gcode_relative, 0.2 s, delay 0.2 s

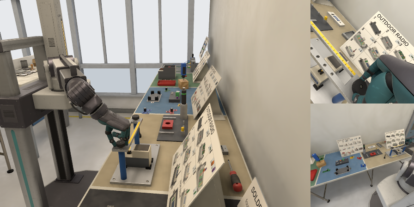R 528 -510 168, 0 0 -100, 97 24 0, 9, tips 15 26 122, 17 67 123, 7 33 76, -8 29 69, -16 30 60. Base. Camera 767 -1233 587, -14 93 -34, 99 14 -3

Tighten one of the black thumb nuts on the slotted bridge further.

G91 G1 X0.0 Y0.0 Z0.0 A0.0 B-0.2 C-12.3 S0.0
M100 (middle) 0.0 0.1 -1.4
M100 (ring) 0.1 0.0 -1.0
M100 (little) -0.1 0.5 -0.9
